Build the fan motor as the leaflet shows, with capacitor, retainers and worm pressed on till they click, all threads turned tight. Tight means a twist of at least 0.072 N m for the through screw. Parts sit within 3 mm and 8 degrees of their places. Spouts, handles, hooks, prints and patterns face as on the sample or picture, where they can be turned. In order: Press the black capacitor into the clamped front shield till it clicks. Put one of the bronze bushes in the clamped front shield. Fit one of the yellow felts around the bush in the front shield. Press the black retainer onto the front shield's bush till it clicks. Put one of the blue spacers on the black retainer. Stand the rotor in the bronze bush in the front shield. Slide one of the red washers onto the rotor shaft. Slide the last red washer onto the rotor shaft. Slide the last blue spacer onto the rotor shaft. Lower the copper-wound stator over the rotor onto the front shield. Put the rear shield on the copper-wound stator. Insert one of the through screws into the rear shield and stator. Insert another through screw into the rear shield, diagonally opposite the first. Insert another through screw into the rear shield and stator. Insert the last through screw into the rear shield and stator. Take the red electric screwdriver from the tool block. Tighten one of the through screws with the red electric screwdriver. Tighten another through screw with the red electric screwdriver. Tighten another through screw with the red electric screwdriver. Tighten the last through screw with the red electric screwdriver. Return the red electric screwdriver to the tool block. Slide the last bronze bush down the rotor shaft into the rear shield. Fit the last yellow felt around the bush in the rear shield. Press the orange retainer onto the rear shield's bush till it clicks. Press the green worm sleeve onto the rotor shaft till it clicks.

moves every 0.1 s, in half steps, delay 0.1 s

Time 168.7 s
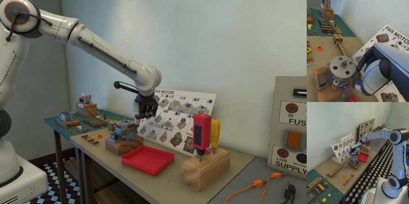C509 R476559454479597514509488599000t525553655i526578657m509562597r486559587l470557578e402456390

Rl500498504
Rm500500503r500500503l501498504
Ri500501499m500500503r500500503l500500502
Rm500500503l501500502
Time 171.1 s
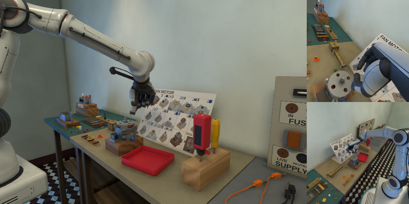C509 R471546464480597514518489598003t525549655i526585657m509561605r486557594l470555585e392452390

R453528584499526497500
R462556566501526498500
R472580546501526498500
R484588526501524498500
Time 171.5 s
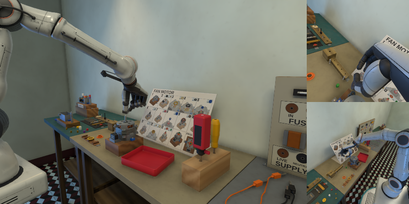C509 R462552482483597516536491593003t525549655i526585657m509561605r486557594l470555585e385450392

R491582511501520498500
R494570501501516498500
R498550499501510498500
R499528497
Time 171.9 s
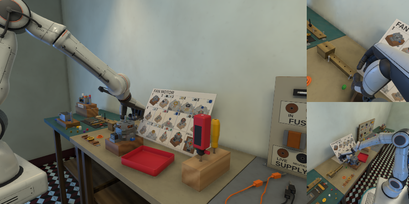C509 R460570486485597518550492586003t525549655i526585657m509561605r486557594l470555585e388452396

hold
hold
hold
R491508506
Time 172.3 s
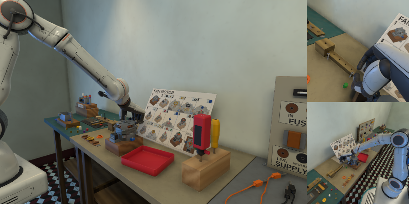C509 R460574486486597518551491586003t525549655i526585657m509561605r486557594l470555585e389452397

R487516513
R489522510
R495520504500502500500
R498512499
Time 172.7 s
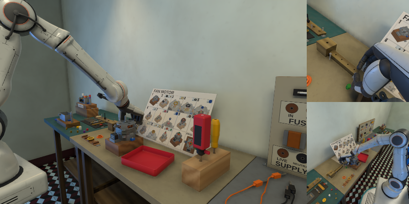C509 R459577488486597518551492586003t525549655i526585657m509561605r486557594l470555585e390453399

hold
hold
R498498499
Rt500503500i500497500
Rt499505500i500495500
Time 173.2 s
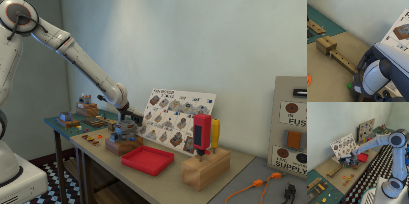C509 R458579488486597518552491585003t525549655i526585657m509561605r486557594l470555585e391453399

hold
Rt500504500i501495500
Rt501503500i501495500
Rt500504500i500495500
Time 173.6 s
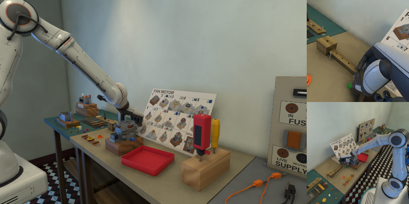C509 R458579488486597518552491585000t524554655i526580657m509561605r486557594l470555585e391453399

Rt500504500i500495500
Rt500501498i500498498m500500499r500500499l501500499
Rt501502497i501497497m500500496r500500496l501501497
Rm500500495l501501496
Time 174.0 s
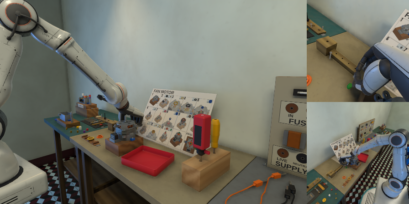C509 R458578488486597518552491585000t524555656i526578658m509561605r486557593l470555585e391453399

Rt501504498i501496498m500500495r500500496
R498496499i500496499m500500495r500500496l500500496
R500486500t500504499i500497499m500500496r500500496
R500478500m500501497r500501497l500501497
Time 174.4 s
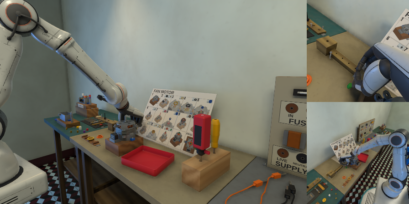C509 R458579488486597518552491585000t524554655i526577657m509562599r486557588l470556580e391453399

R498472499
R499470497
R499464497500504500500m500500501
R498454496500512500500l500500501
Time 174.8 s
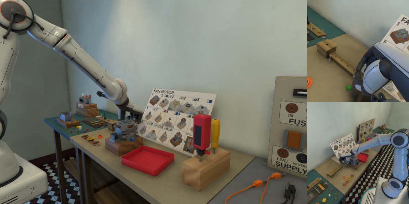C509 R458573488486597518552491585000t524554655i526577657m509563596r486558586l470557577e388452397

R489442487500522500500r499500501
R484436476500528500500t501503499
R479442466500530500500
R475450461497528501500m500500501
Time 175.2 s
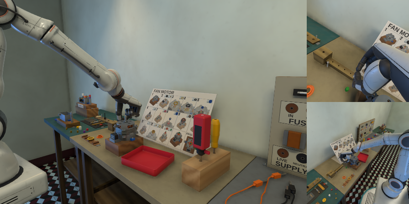C509 R457562485489597520564491576000t524555655i526577657m509562597r486558586l469557578e377449390

R474460458497526501500
R478466456498526499500
R477470453498526499500
R481472446497526501500
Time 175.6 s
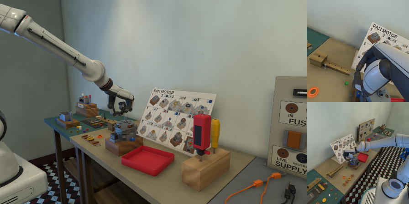C509 R452553476494597522579491561000t524555655i526577657m509562597r486558586l469557578e363447379

R485472439497528501500
R496472434497530501500
R506470429497534501500
R520470430497534501500
